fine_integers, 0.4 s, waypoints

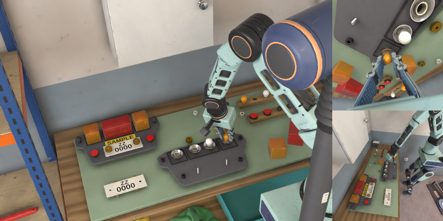R 497 92 78, 26 -28 -93, 71 71 -2, 23. Base. Camera -565 561 1187, 74 -18 -64, -30 -95 -8
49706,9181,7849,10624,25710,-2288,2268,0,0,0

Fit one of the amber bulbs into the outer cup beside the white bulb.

49739,9320,8049,10624,25710,-2288,3690,-16,-26,-1
